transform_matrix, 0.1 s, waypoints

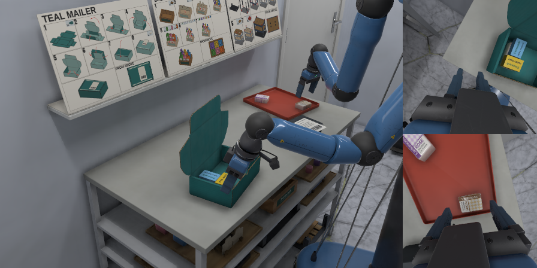R 99 -651 88, 11 -17 -98, -85 -52 -1, 90. L 640 165 155, 32 -16 -94, -45 -89 0, 34. Base. Camera 833 1093 840, -11 -87 -48, -99 12 0
right matrix: 0.507 -0.855 0.111 0.099 -0.837 -0.519 -0.173 -0.651 0.205 -0.005 -0.979 0.088; gripper: 0.090
left matrix: 0.834 -0.453 0.316 0.640 -0.425 -0.892 -0.157 0.165 0.352 -0.003 -0.936 0.155; gripper: 0.034
base: 0.000 0.000 0.000

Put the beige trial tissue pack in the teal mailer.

right matrix: 0.522 -0.846 0.111 0.098 -0.828 -0.534 -0.171 -0.650 0.204 -0.002 -0.979 0.029
left matrix: 0.834 -0.453 0.316 0.640 -0.425 -0.892 -0.156 0.165 0.352 -0.004 -0.936 0.155
base: 0.000 0.000 0.001
